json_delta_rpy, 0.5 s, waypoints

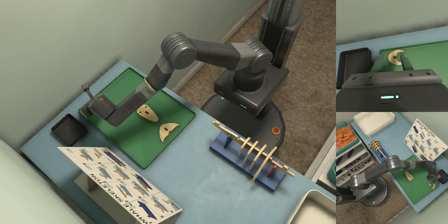R 670 -448 67, -7 -70 -71, -100 9 1, 47. Base. Camera 951 363 1185, -36 -39 -85, -65 75 -7

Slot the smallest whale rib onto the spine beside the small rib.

{"arm": {"position": {"x": -0.8, "y": -12.2, "z": -23.0}, "rotation": {"roll": -0.1, "pitch": -0.4, "yaw": 0.0}}, "base": {"forward": -0.1, "left": 0.0, "turn_left": 0.0}}
